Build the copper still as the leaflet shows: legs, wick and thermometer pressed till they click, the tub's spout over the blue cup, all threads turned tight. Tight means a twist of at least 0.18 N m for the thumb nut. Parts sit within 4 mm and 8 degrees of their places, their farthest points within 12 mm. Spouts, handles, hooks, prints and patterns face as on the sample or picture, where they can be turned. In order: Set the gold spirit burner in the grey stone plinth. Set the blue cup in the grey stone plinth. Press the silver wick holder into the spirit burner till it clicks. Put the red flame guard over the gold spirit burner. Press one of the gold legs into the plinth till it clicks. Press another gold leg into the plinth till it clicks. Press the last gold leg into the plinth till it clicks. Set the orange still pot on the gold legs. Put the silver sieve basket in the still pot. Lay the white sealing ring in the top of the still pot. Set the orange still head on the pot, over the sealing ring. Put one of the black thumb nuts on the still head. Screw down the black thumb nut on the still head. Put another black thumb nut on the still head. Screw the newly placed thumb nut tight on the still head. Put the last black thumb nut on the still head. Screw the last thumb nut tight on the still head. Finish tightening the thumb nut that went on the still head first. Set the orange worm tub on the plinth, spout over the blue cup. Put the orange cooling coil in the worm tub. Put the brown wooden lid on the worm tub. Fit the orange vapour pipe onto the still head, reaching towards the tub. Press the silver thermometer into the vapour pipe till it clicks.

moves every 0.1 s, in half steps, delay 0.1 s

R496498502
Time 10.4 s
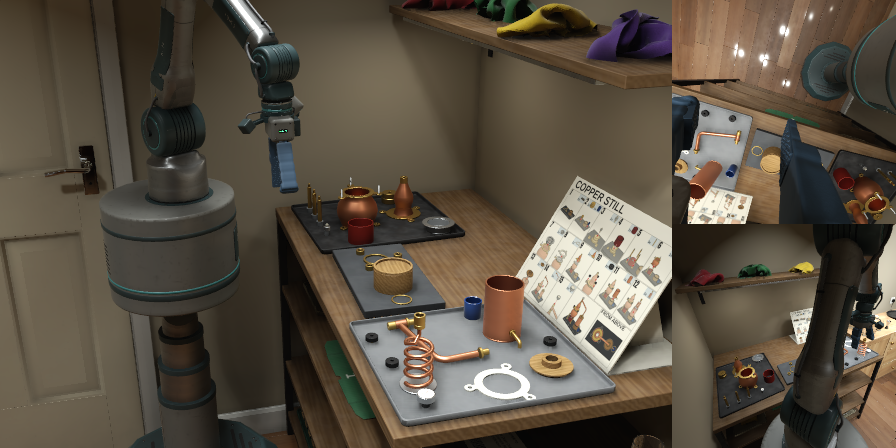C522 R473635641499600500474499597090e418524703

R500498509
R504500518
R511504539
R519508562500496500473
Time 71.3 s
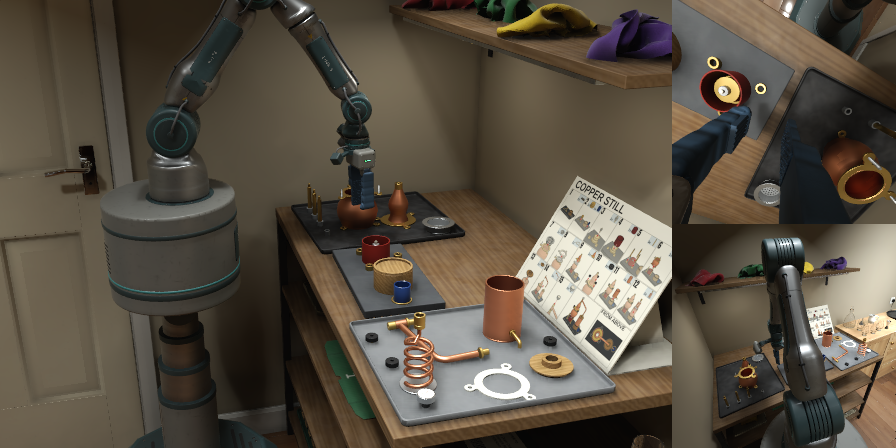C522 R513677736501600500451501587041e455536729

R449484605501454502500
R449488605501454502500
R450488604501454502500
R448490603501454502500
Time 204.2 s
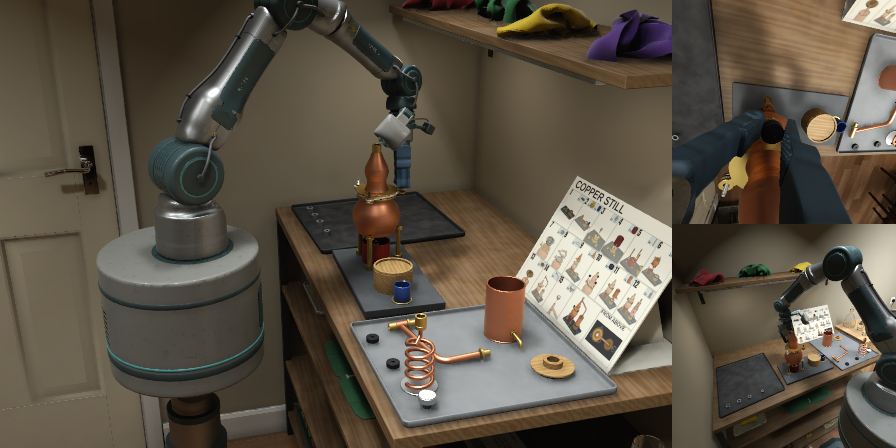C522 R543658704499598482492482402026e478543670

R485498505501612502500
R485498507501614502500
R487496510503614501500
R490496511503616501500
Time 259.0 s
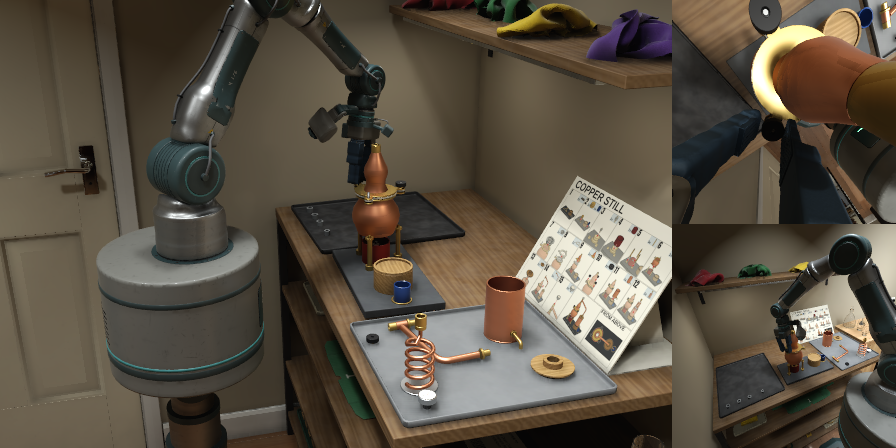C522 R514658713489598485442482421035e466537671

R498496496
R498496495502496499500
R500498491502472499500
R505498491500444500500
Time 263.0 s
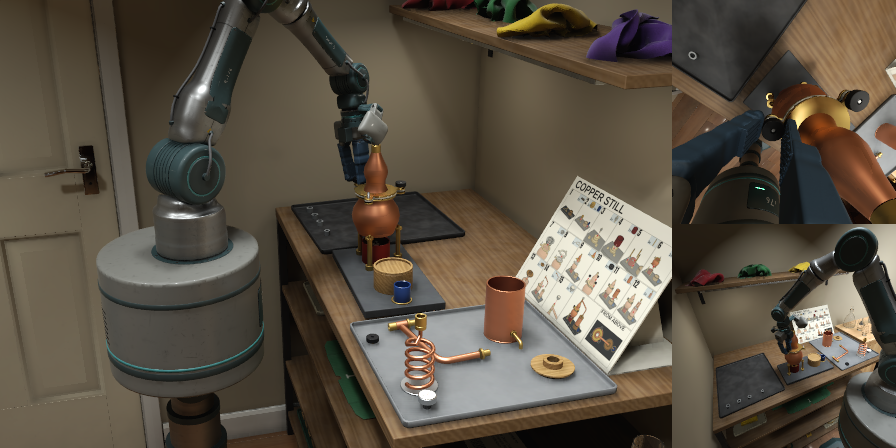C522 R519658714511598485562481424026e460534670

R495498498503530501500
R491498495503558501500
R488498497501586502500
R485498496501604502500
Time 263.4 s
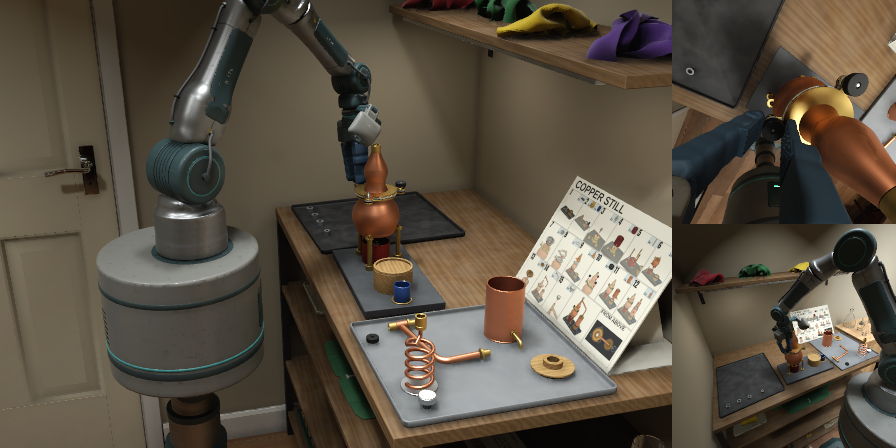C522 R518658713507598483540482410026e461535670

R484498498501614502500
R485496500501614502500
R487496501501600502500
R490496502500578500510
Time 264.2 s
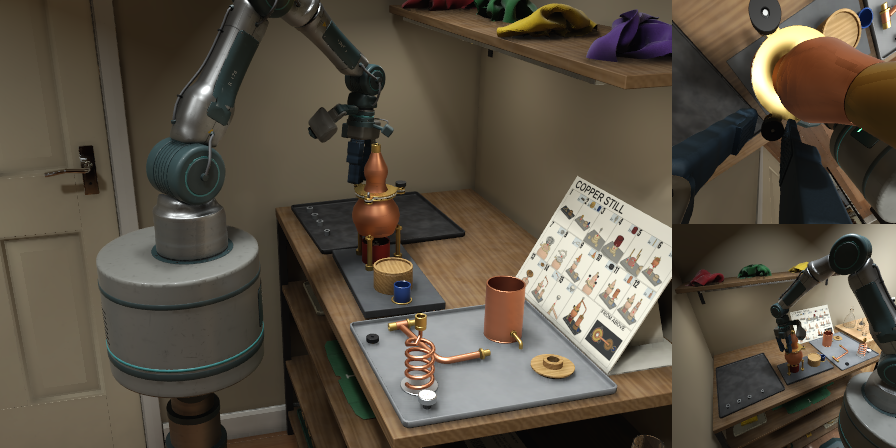C522 R514658713489598485442482421034e466537670

R497498497
R496498495
hold
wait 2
R502498495502472499500
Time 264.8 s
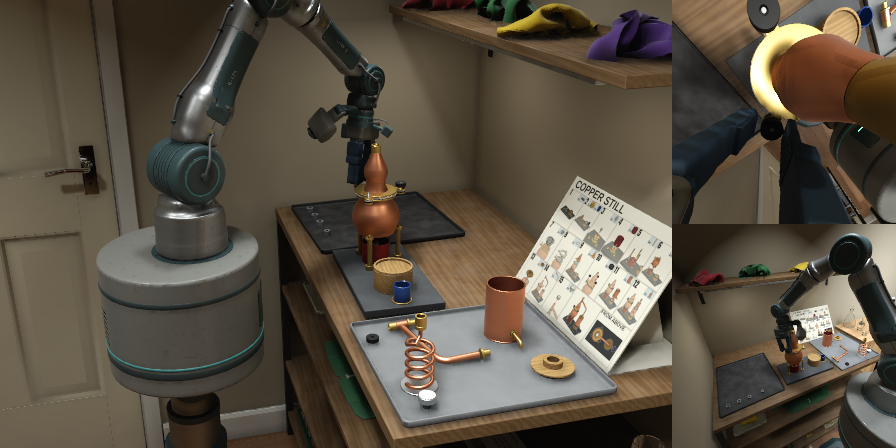C522 R514658713489598485442482421034e465536670

R506498493502442499500
R508496494500414500500
R513496494499396498500
R514498496499388498500
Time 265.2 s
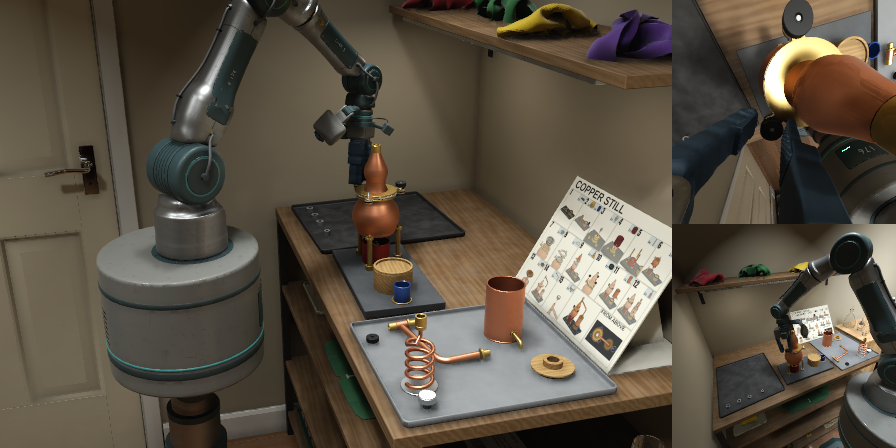C522 R515658713496598483483482403034e464536670

R515498500499390498500
R512496503499404498500
R508496503499426498483
R501496502500458500500
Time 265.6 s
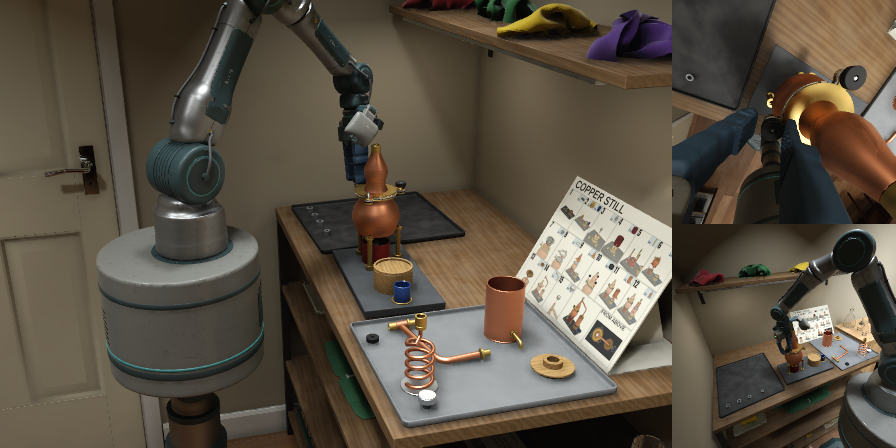C522 R518658713507598484547482413034e461535670

R497498503500484500500
hold
R497498499502506499500
R494498496502530499500
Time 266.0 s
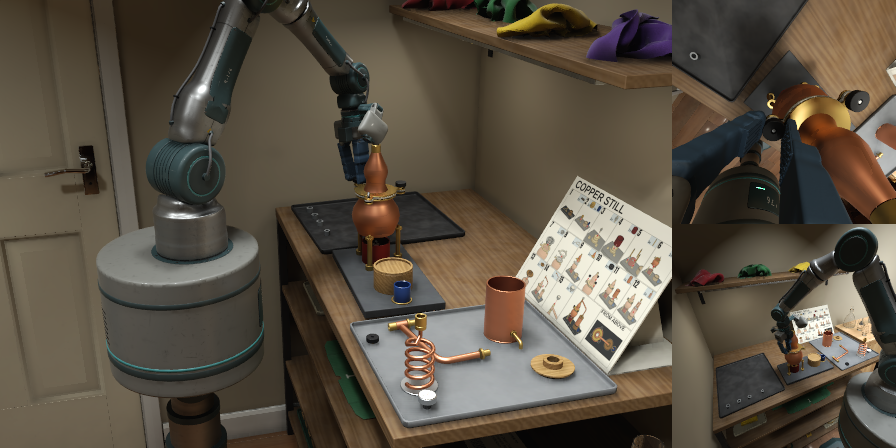C522 R518658714510598485562482424024e460534670

R491498495500558500500
R489498494501584502500
R485498496501604502500
R483498497501614502500
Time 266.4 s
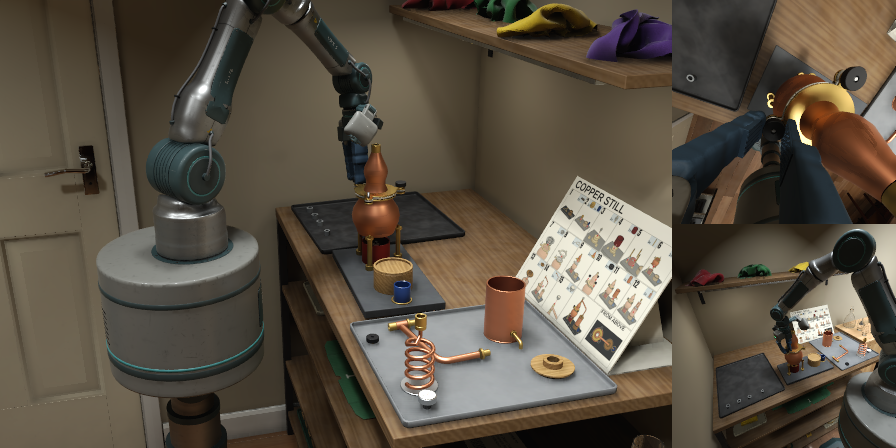C522 R517658713505598483532482407024e462535670

R484498498501612502500
R486498502501596502500
R487498501501576502510
R492498501501544502500
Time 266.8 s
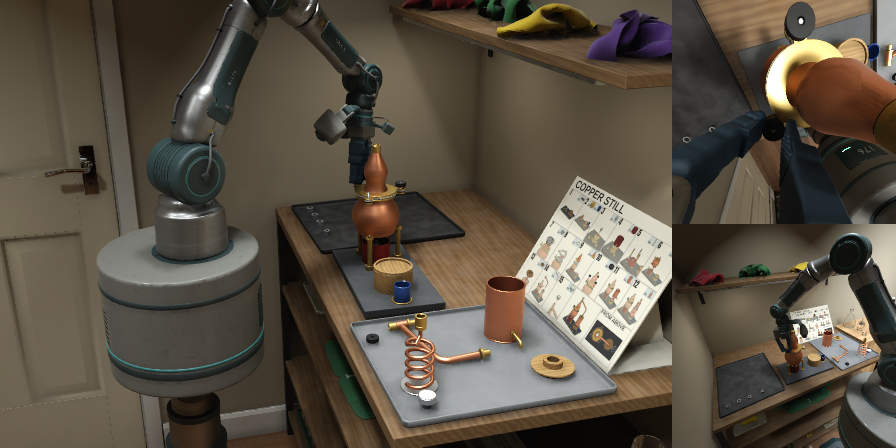C522 R515658713491598484453482414024e465537670

hold
R497498499500502500500
hold
hold
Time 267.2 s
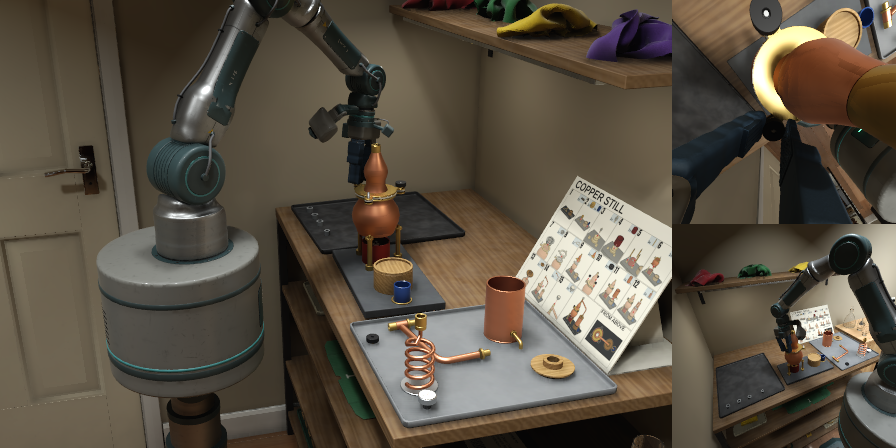C522 R514658714489598486441482421024e466537670

hold
hold
hold
R496498495
R495498494500496500500
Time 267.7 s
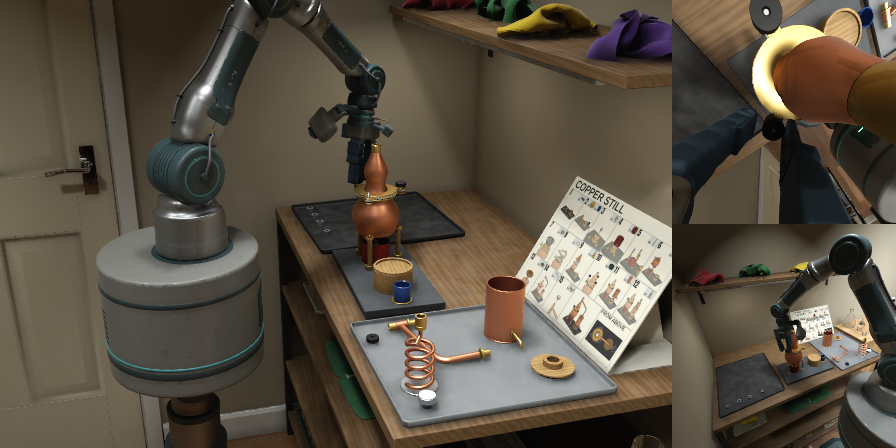C522 R514658714489598486442482421034e466537671

R499498492500472500500
R505496491502444499500
R510496493502416499500
R513496494500398500500
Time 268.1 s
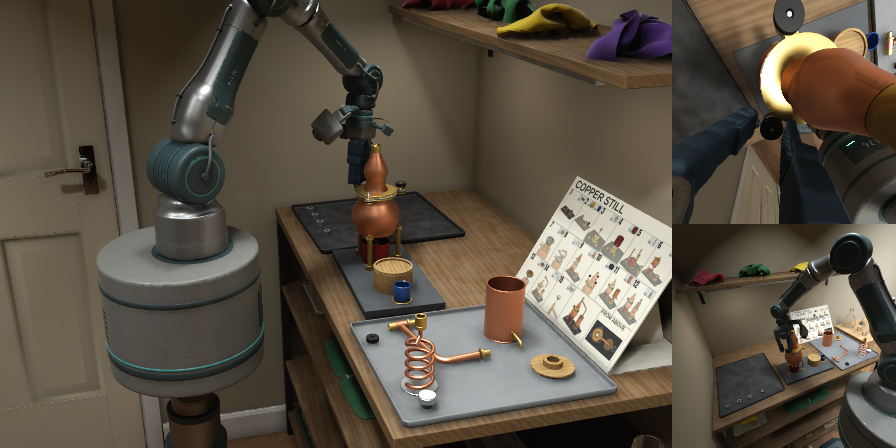C522 R515658712494598484474483405034e464536670

R514498498499388498500
R515498500499390498500
R512496501499404498500
R508498503499424498483
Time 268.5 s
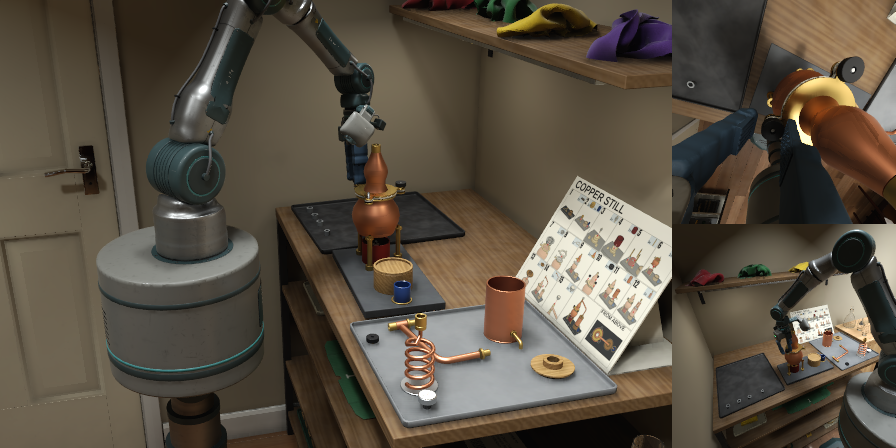C522 R518658713507598483546482413034e461535670

R503498503501456497500
R499496503
R496496502
R496496500500506500500
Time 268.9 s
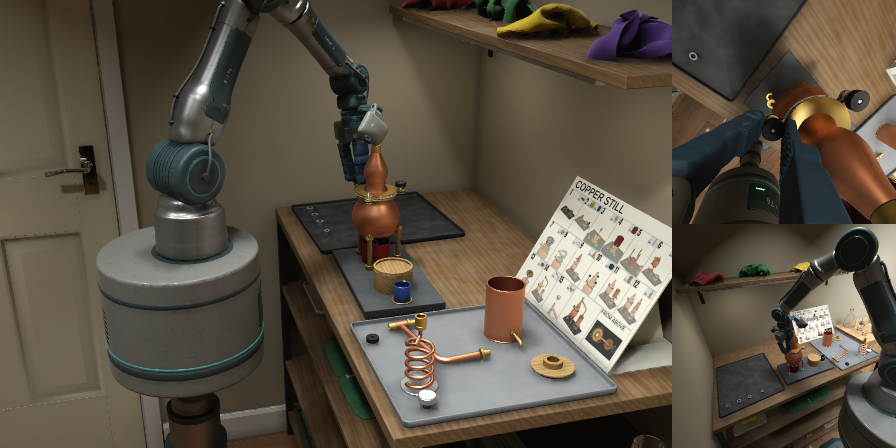C522 R518658714511598485562482424026e460534669

R495496498500528500500
R491496495501558502500
R487496495501586502500
R485496496501604502500
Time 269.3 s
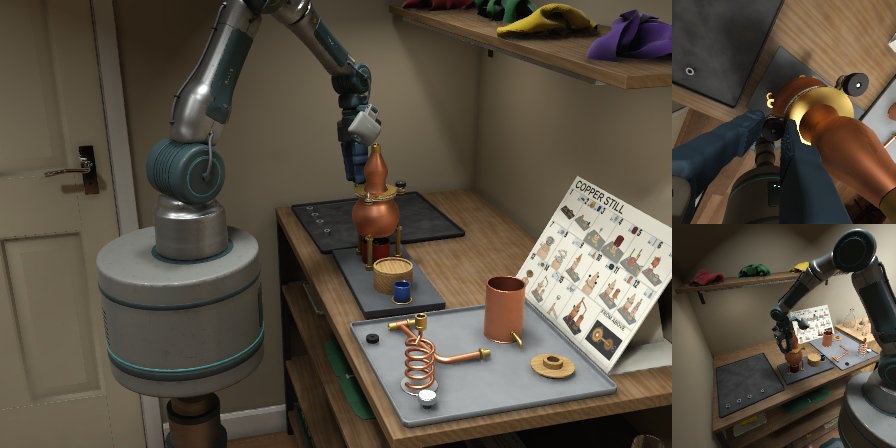C522 R518658713506598483540482410026e461535670

R484496498501614502500
R485496500501612502500
R486496502500598500500
R490496502500578500510
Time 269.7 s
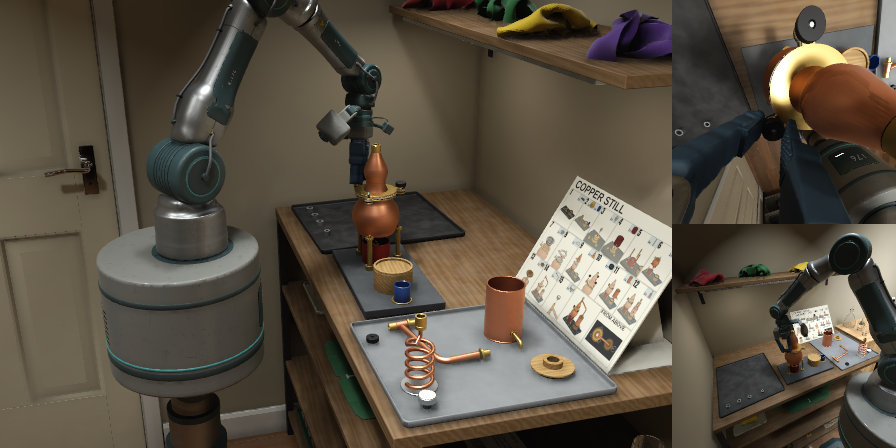C522 R515658713493598483466482408025e465536671

R494496501502546499508
R496496500
hold
R499498498501498502500
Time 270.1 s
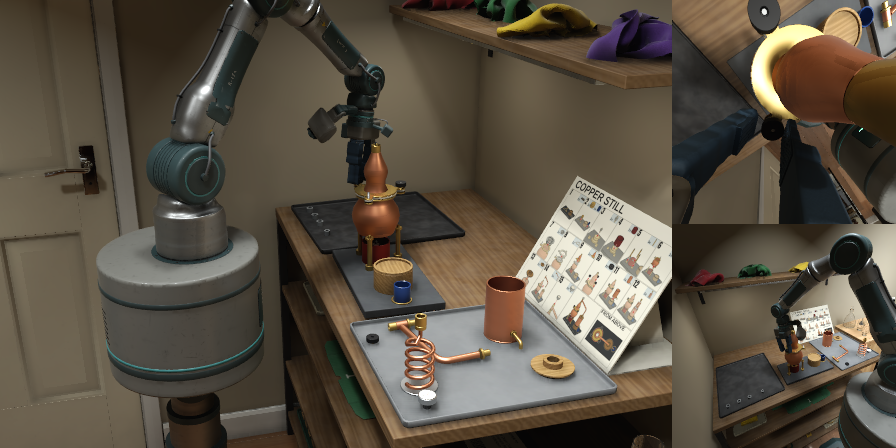C522 R514658713489598486442482421034e465536670

R498498496
R498498495500496500500
R500498491500472500500
R505498491500444500500
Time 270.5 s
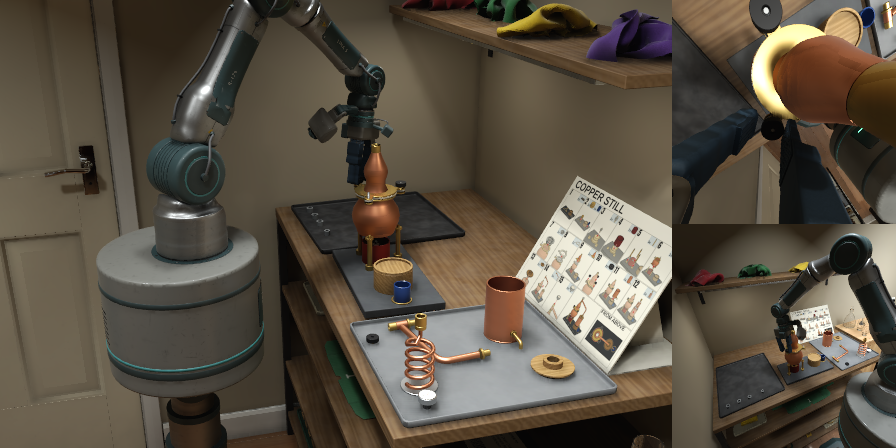C522 R514658713489598485448482417034e465536670

R510496493499416498500
R513496494499396498500
R514496496499388498500
R513498501499390498500
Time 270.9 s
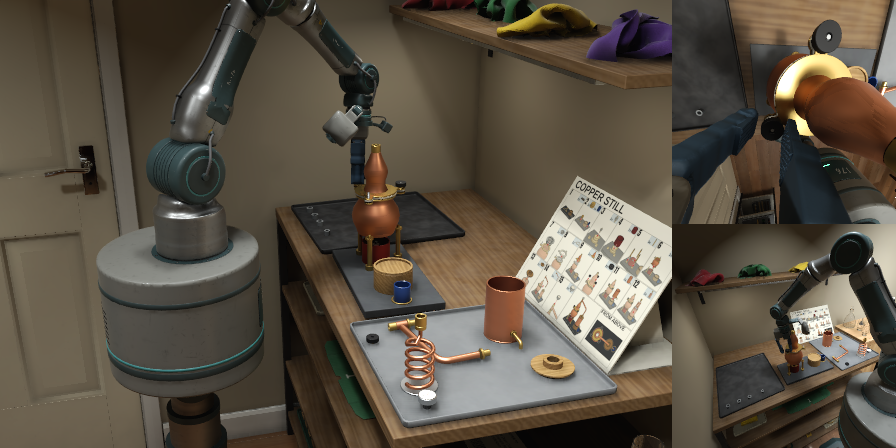C522 R517658712501598482513482403034e463535670

R512498503501404497500
R508498503500426500500
R504496500500458500500
hold
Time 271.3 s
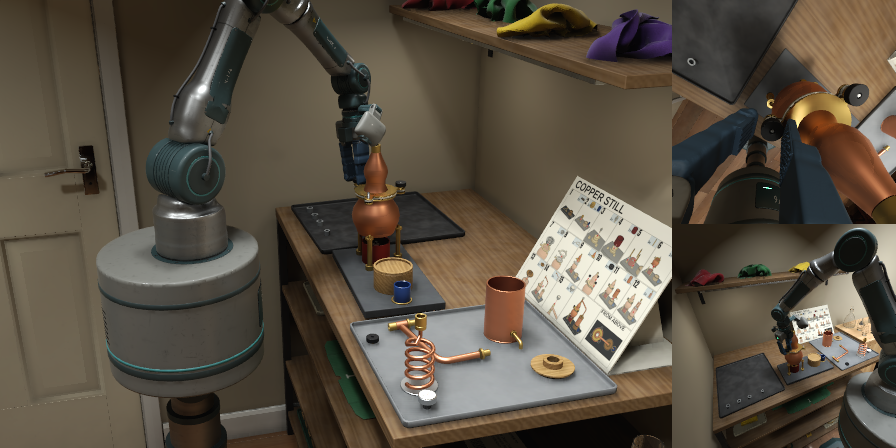C522 R519658713510598485561482423034e461534669

hold
hold
R496498500500500500483
hold
R496498500
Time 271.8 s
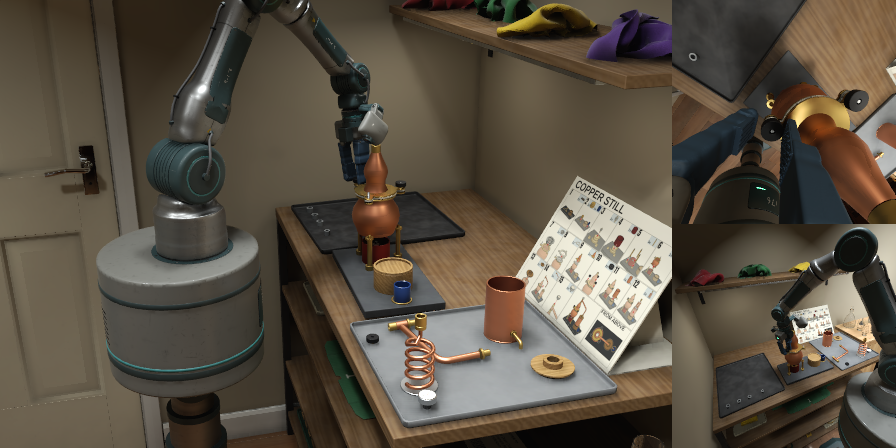C522 R519658714510598485562482424034e461534669

R496498500502504499500
R493498499502528499500
R489498496500556500500
R487498495501586502500
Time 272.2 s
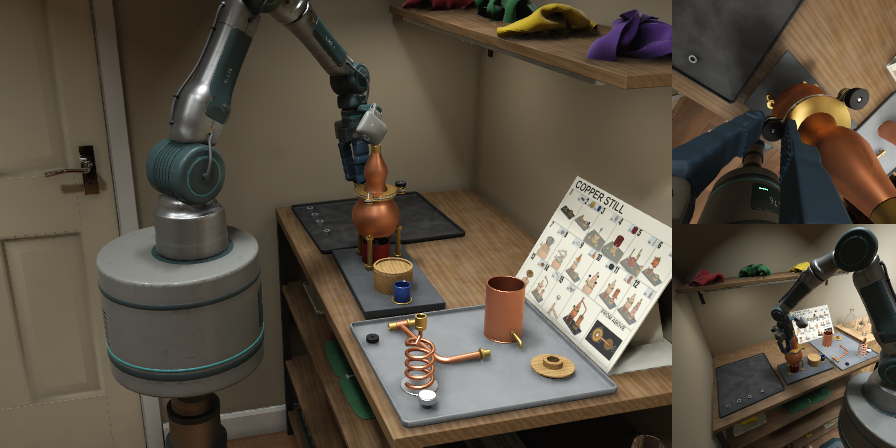C522 R518658713509598484552482417025e461535670

R485498496501604502500
R484498498501612502500
R483498501501612502500
R484498503501598502500
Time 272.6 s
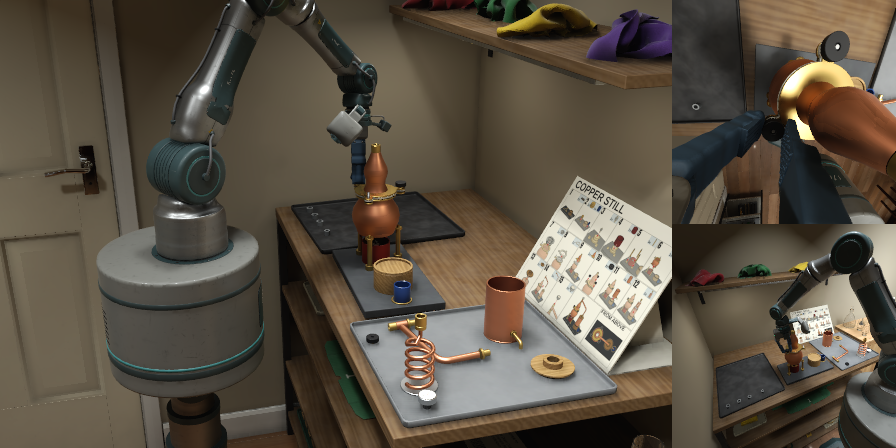C522 R516658713496598482484482403025e464536671

R488498503503578501510
R492496501503544501508
R494496501501518502500
hold
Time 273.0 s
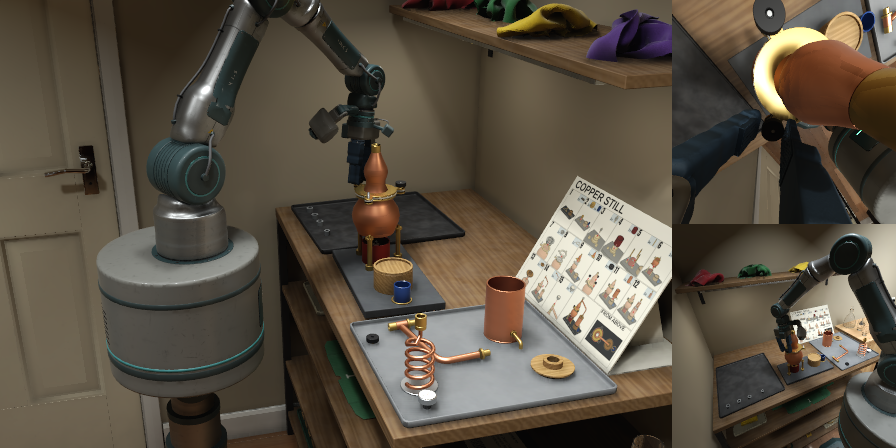C522 R514658713489598486442482420034e465537670

R499498498500500500500
R498498496
R497498493500494500500
R500498491500472500500
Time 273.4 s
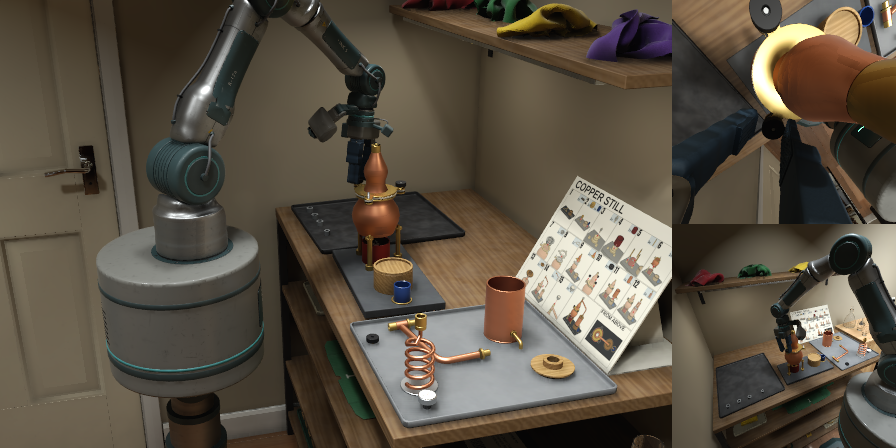C522 R514658713489598486442482420034e465537670

R505498491502444499500
R510498493501416497500
R514498496499398498500
R514496498499390498500
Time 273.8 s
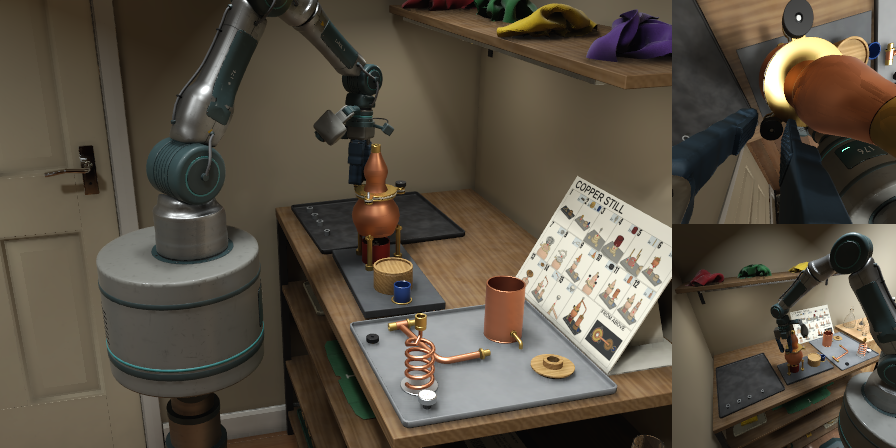C522 R515658712496598483483482403034e464536671

R515496500499390498500
R512496501499404498500
R508498503499424498483
R502498504500456500500
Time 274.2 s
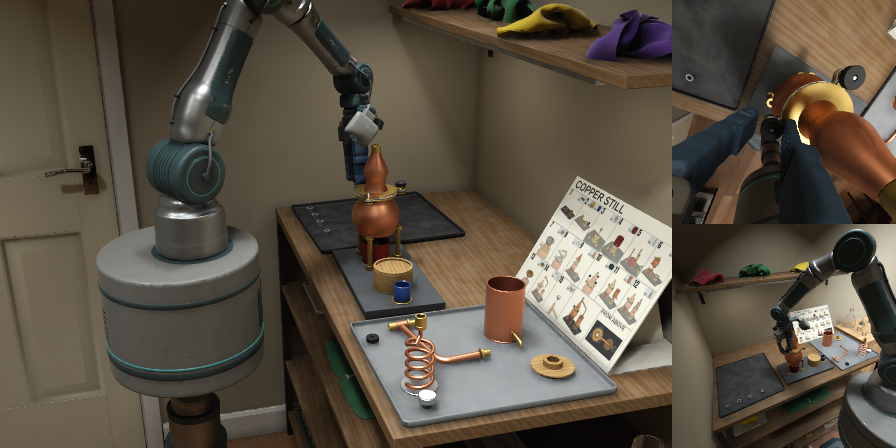C522 R518658713508598484552482417034e461534670

R497496503
hold
R497496499502506499500
R495496498502528499500
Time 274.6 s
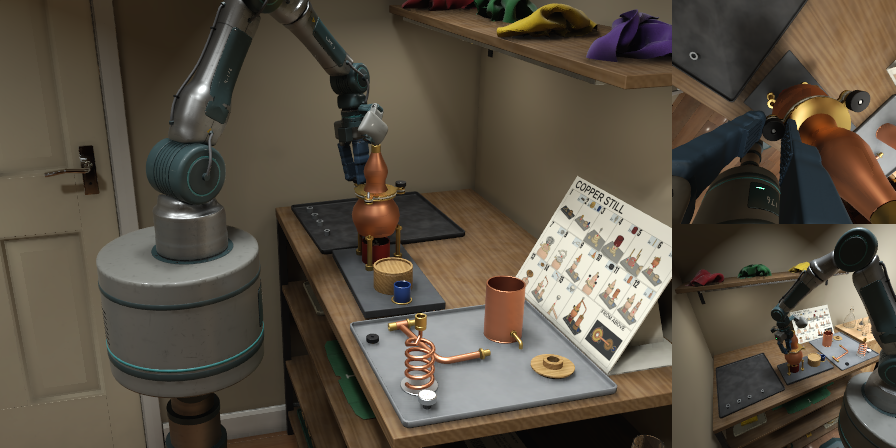C522 R518658714510598485562482424024e461534670

R491496495502558499491
R489498494500586500500
R485498496501604502500
R484496498501612502500
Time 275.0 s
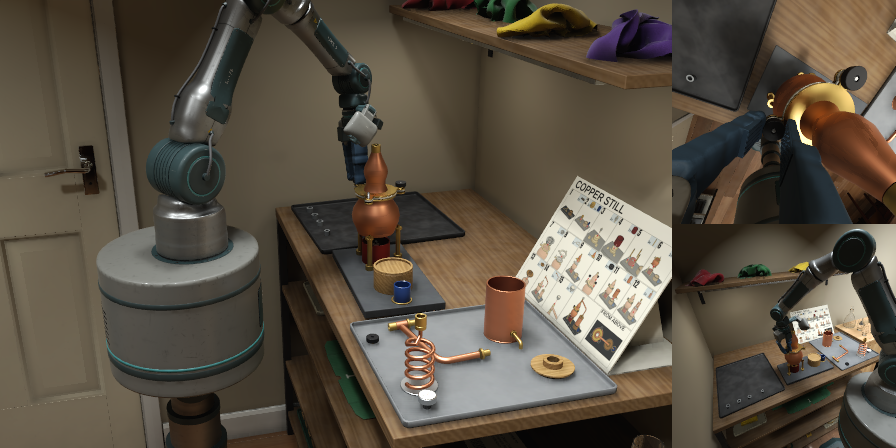C522 R517658713505598482531482407024e462535670

R484496498501612502500
R486496502501598502500
R487496501501576502510
R492496501501542502500
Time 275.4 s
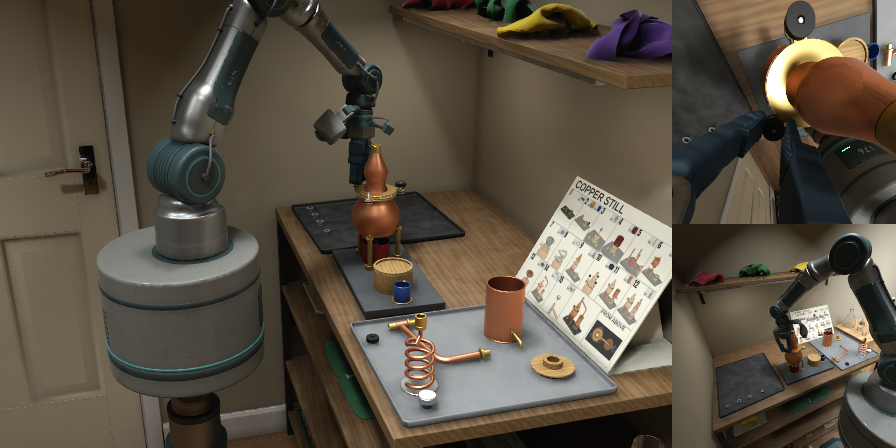C522 R514658713491598484452482414024e465537671

R495496498500516500500
hold
hold
R498498495
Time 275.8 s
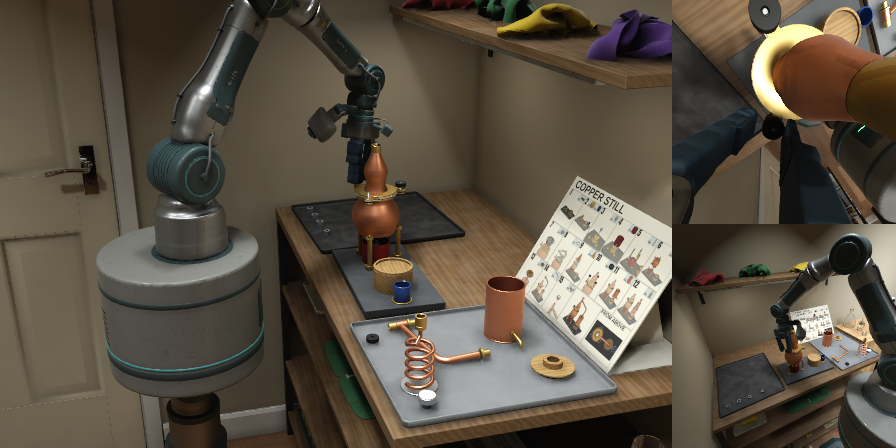C522 R514658714489598486442482421034e465537670

R497498493503494501500
R500498491502472499500
R506498493500444500500
R509498496500416500500
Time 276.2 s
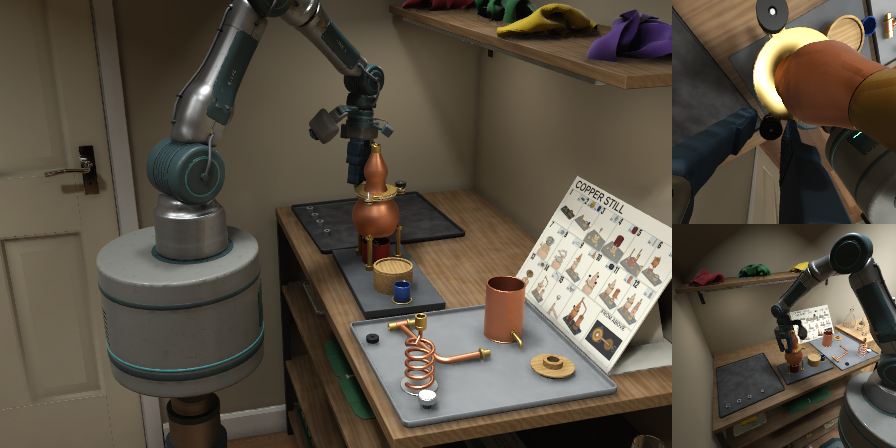C522 R514658712491598484458482411034e465536670

R514498496499396498500
R515496495499388498500
R515496500499390498500
R512496503499404498500
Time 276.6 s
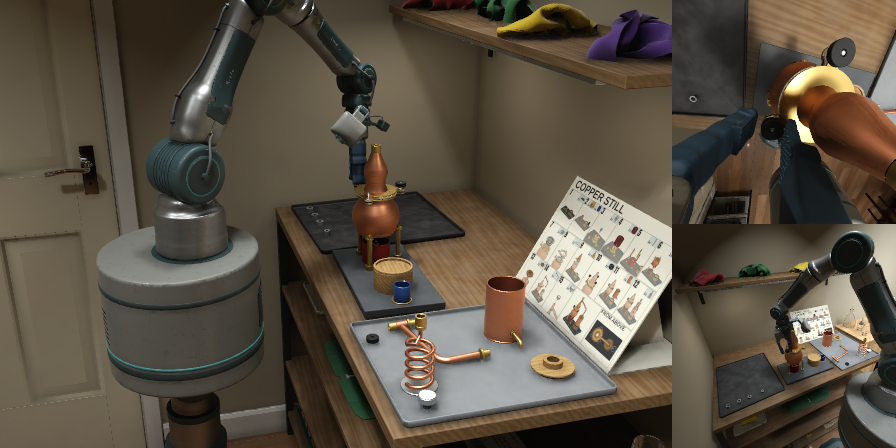C522 R517658713504598483532482407034e462535670

R508498503501426497483
R501498502502458499500
R497496503500484500500
hold
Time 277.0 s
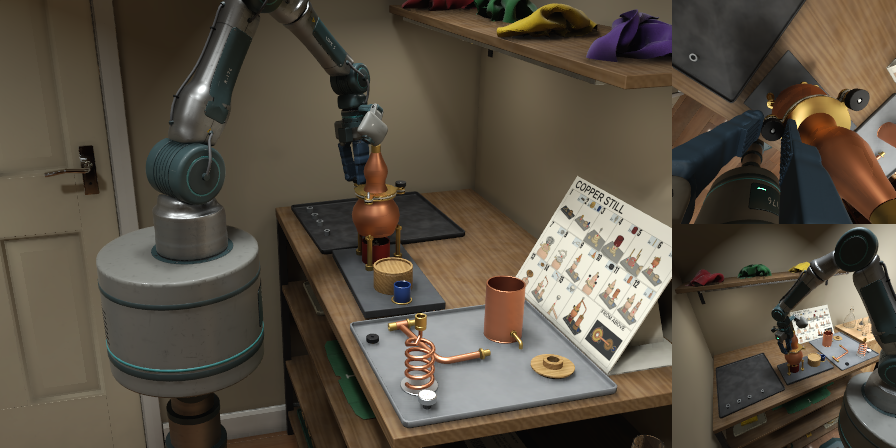C522 R518658714510598485562482424026e461534669

R496496500500506500500
R495496498502530499500
R491496495502558499500
R487496495500586500500
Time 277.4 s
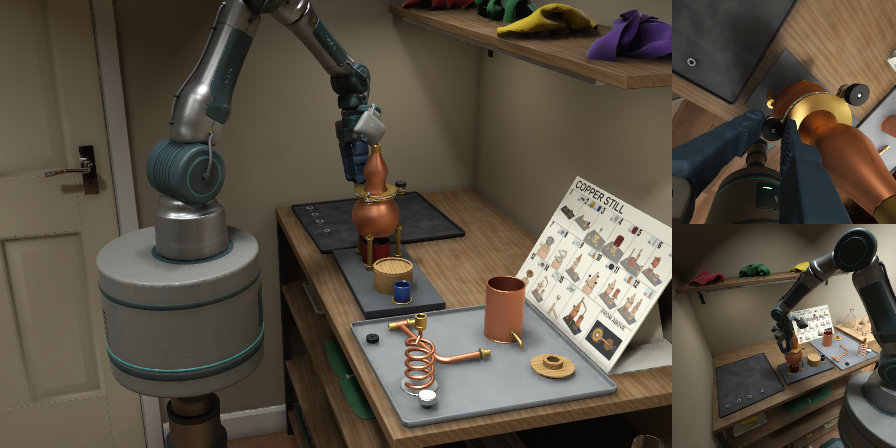C522 R518658713508598484547482413026e461535670

R485496496501604502500
R484496498501612502500
R483496501501612502500
R486496502501598502500
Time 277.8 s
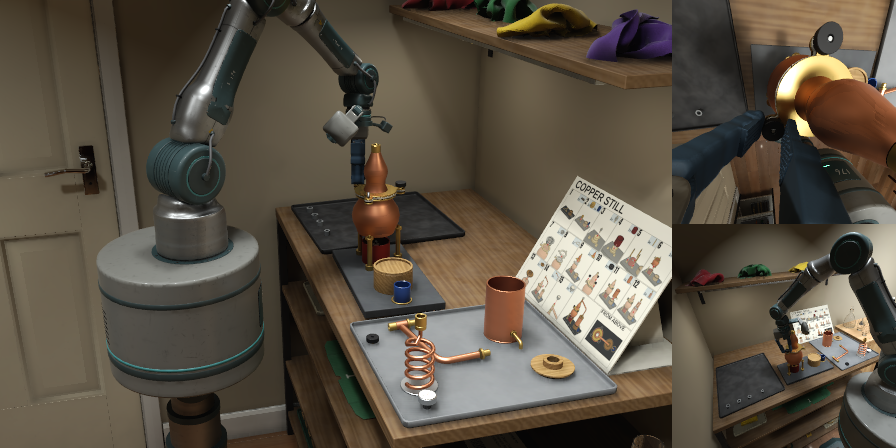C522 R515658713495598482475481405026e464536671

R488496503503578501510
R492496501502546499508
R496496500500518500500
hold
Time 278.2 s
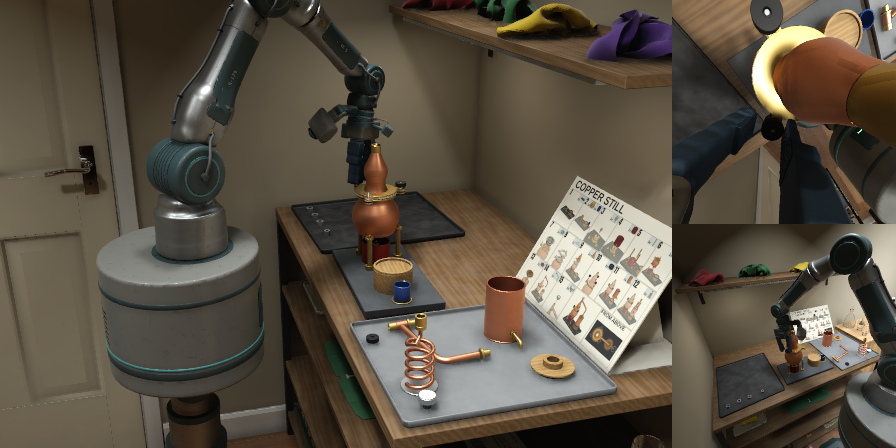C522 R514658713489598486442482420034e465536670

hold
R498498496
R496498495
hold
hold
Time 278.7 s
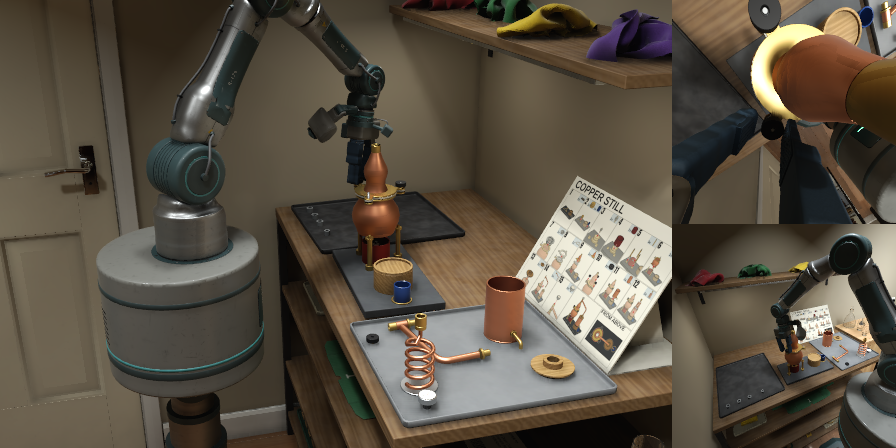C522 R513658713489598486442482421034e465536670

hold
R501498493500472500500
R507498490500442500500
R510496493502414499500
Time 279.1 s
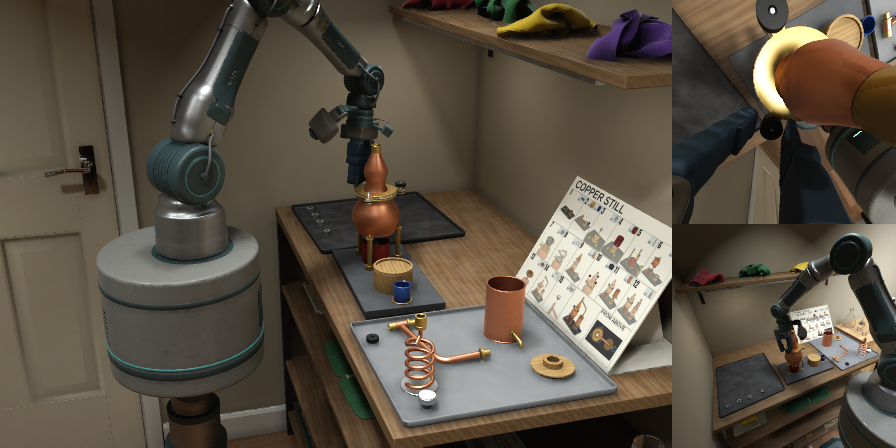C522 R514658712491598484459482411034e465536670

R514496496502398499500
R514496498499388498500
R515498500499390498500
R512498503499404498500
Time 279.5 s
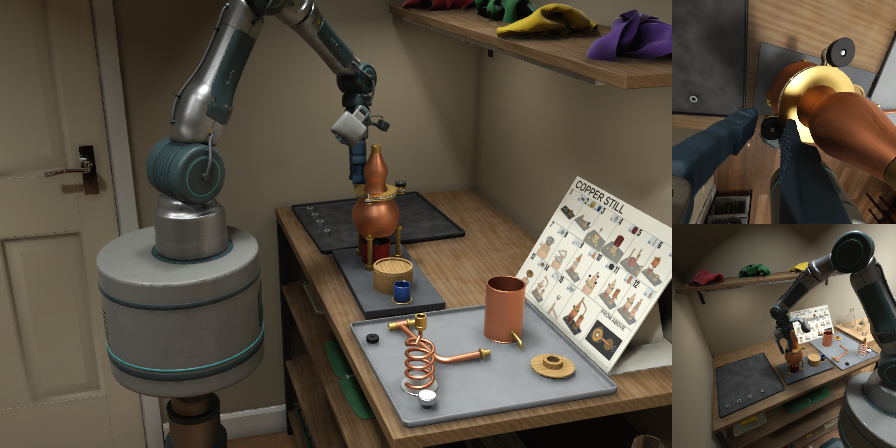C522 R517658712503598482523482404034e463535670

R508498503499426498483
R502496504501456497500
R497496503
hold
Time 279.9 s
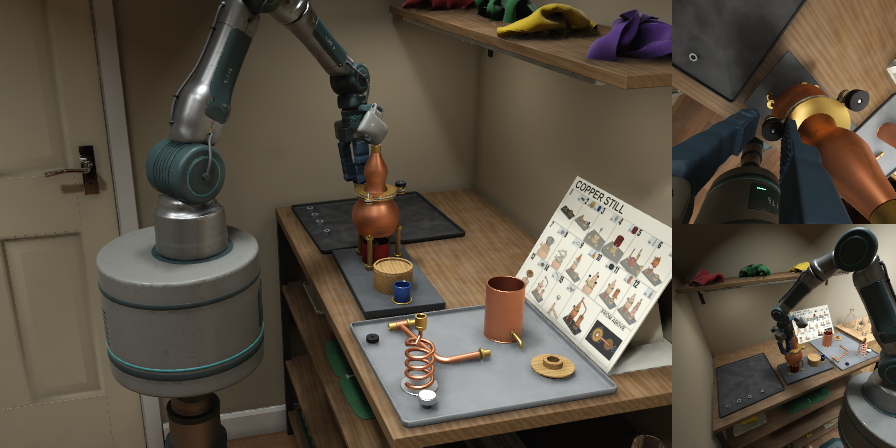C522 R519658714511598486562482424026e461534669

R497498499500506500500
R494498496500530500500
R490498493500558500491
R488498492501586502500
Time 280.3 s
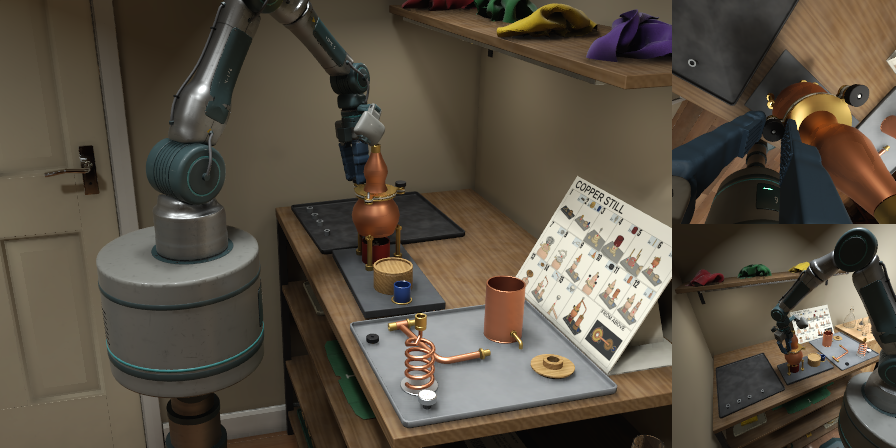C522 R518658713508598484546482413024e461535670

R484498494501604502500
R483498497501612502500
R482498499501610502500
R485498500501596502500
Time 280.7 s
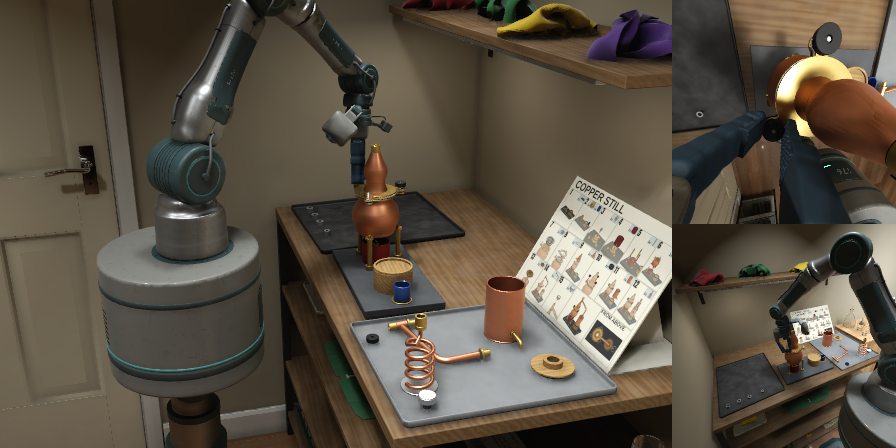C522 R515658713495598483473482405024e464536671

R487496501501574502510
R492496501501544502500
hold
hold
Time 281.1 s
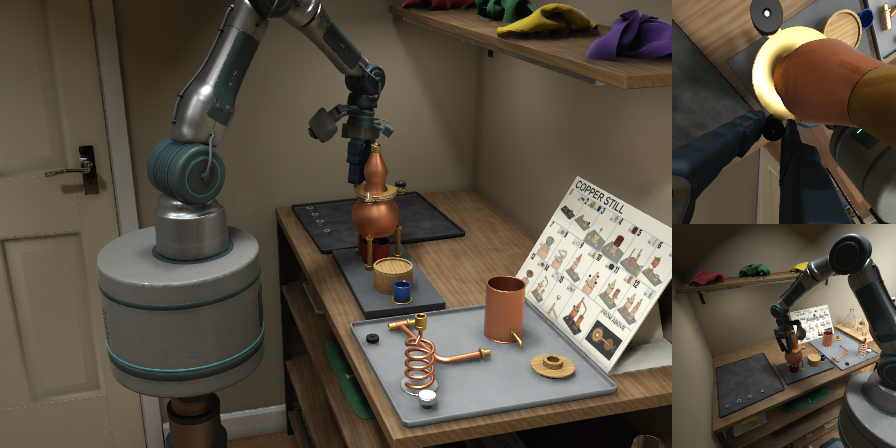C522 R514658714489598486441482421034e465537670

R498498496
R498498495
R497498493500494500500
R500498491500472500500
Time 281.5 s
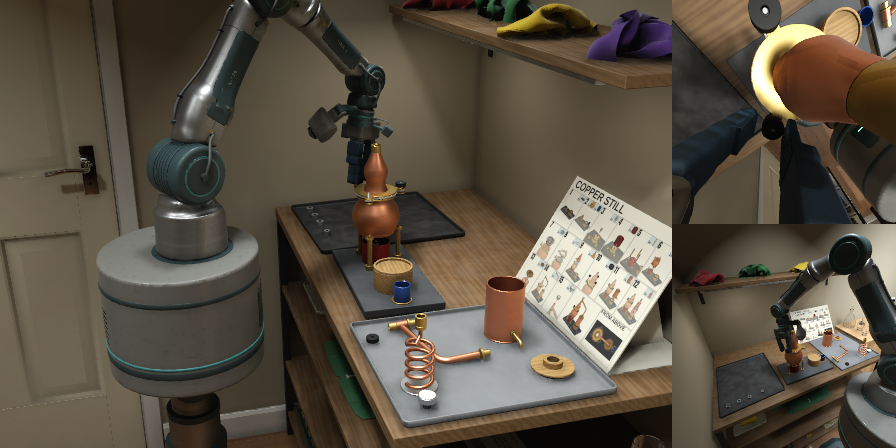C522 R514658713489598486442482421034e465537670

R505498491502444499500
R510498493502416499500
R514496496499398498500
R514496498499388498500
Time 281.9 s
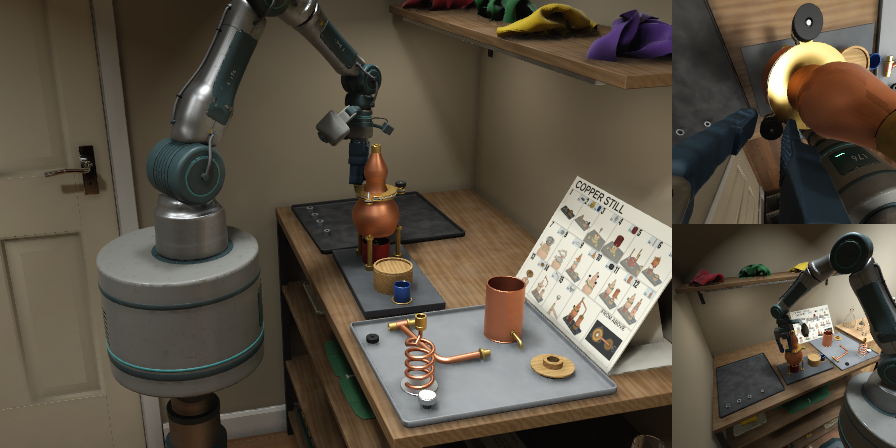C522 R516658712497598482493482402034e464536670

R514496502499390498500
R512498501499404498500
R508498503499424498483
R503498503502456499500
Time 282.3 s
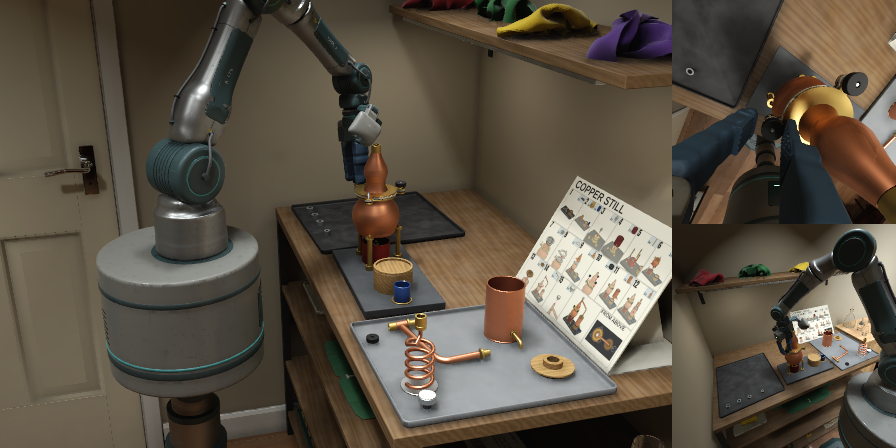C522 R518658713509598484557482420034e461534670

R497496503
hold
R496496500500506500500
R495496498500530500500
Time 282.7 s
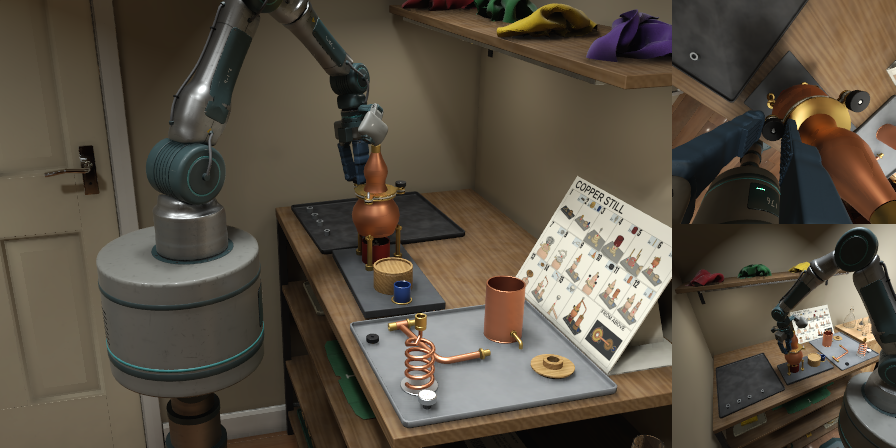C522 R518658714510598485562482423025e461534669

R491496495500558500500
R487496495500586500500
R485496496501604502500
R484496498501612502500
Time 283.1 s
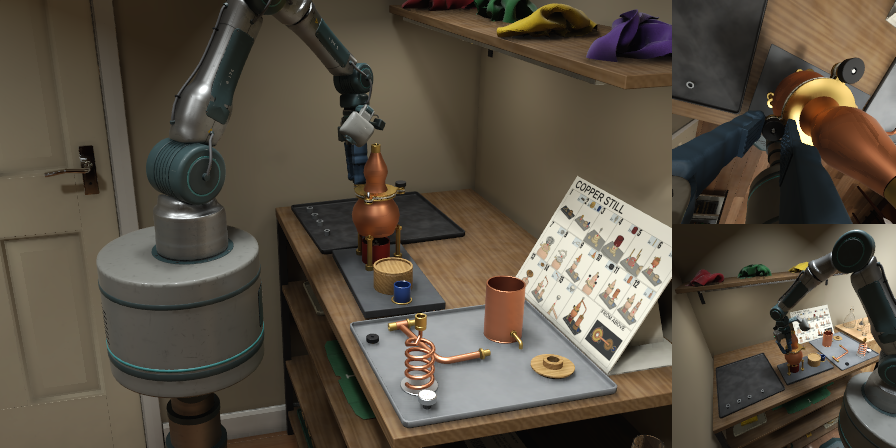C522 R517658713502598482513482403025e463536671

R483496501501612502500
R486496502501598502500
R487496501501578502510
R492496501500546500509
